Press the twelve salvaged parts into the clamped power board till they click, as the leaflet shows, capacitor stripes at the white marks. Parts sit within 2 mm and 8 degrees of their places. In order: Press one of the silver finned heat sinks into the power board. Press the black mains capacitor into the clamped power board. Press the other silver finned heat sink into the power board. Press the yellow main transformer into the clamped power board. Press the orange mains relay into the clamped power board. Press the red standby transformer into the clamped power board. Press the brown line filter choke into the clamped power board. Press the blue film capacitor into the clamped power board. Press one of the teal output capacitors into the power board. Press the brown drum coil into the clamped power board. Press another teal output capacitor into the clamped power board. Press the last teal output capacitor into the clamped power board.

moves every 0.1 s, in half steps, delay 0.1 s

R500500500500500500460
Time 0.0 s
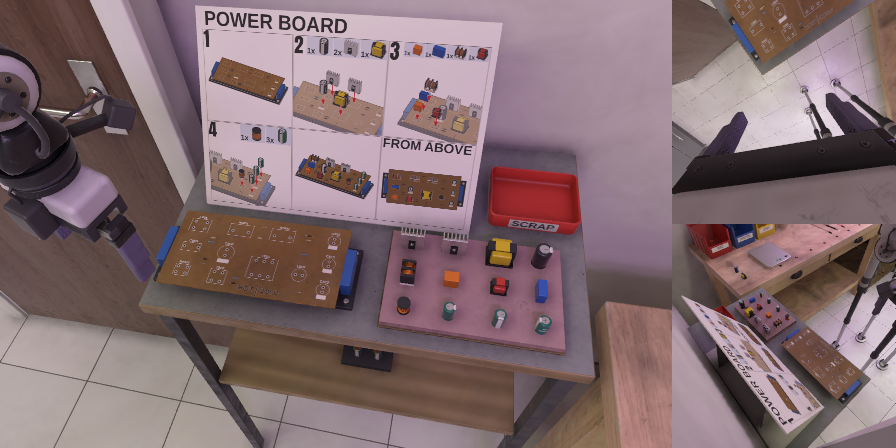C553 R428616332500600500587500451110e381578258

R506502501500500500460
R516504505500498500460
R535510511500496500500
R556518519500494500500
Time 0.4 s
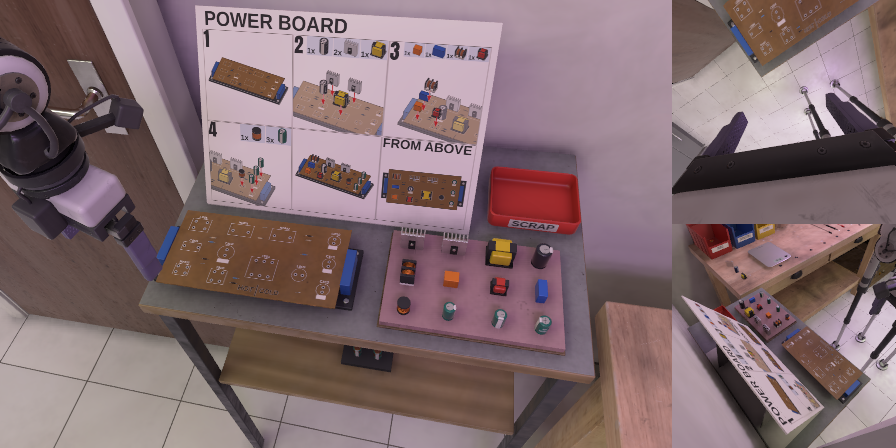C553 R430617333500600500588500452105e382578259

R575524525500492500460e525488552
R588526528500492500465e532494565
R594528529500492500500e532520581
R595528532501490498500e538522582
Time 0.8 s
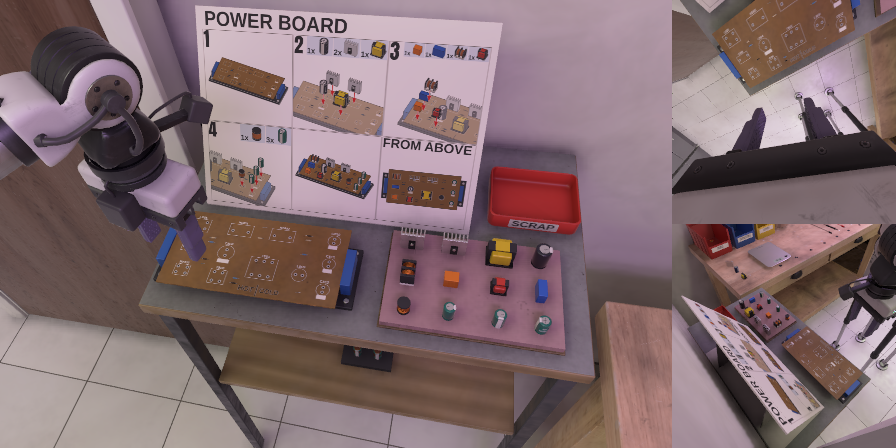C553 R447622339500600500590500457049e387577271

R595528532501490498500
R596528530502490501500
R596528530502490501500
R596528530501490498500
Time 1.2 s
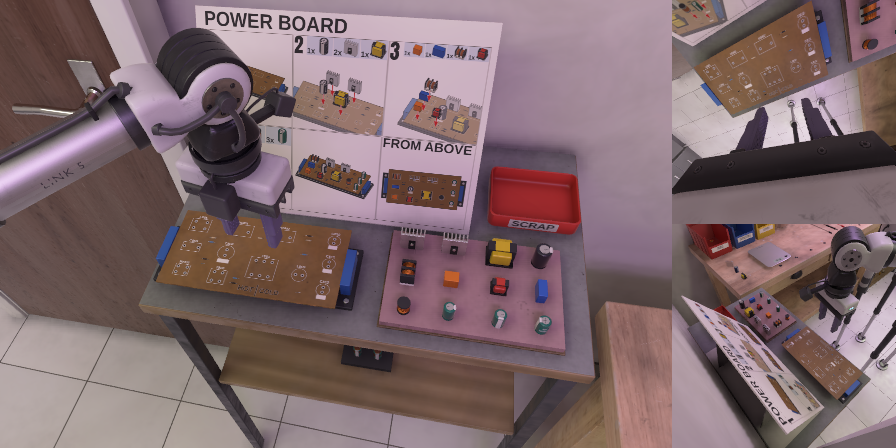C553 R468628346500600500593500464048e397579288

R596528530501492498500e563528571
R596528530500492500500e566532569
R595530532501490498500e573522561
R595530532501490498500e577512551
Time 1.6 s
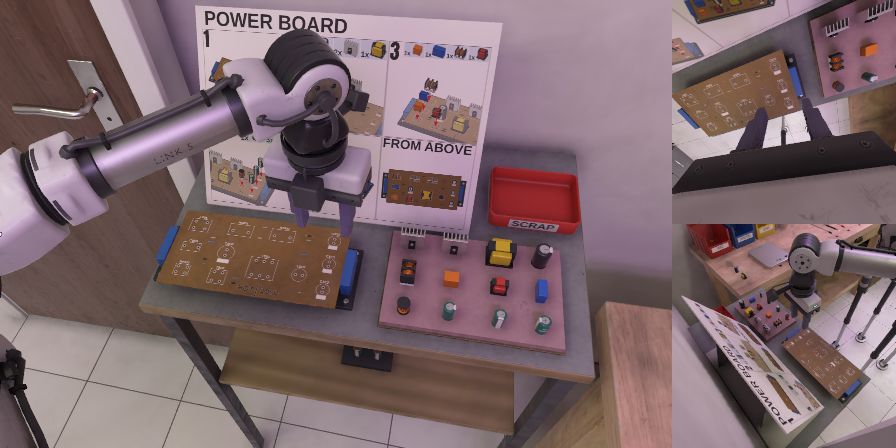C553 R489635353500600500596500471048e412584304

R594532529501490498500
R591536530503490499500
R579544527502492501500
R561550522500494500500
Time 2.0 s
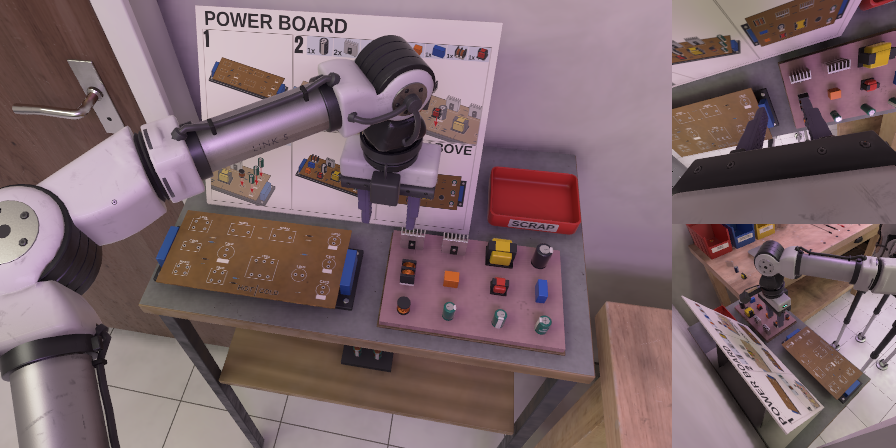C553 R510642359500600500598500478048e429587314

R539546513e530522515
R518534506e510512506
R504520500e503504502
Re498502499
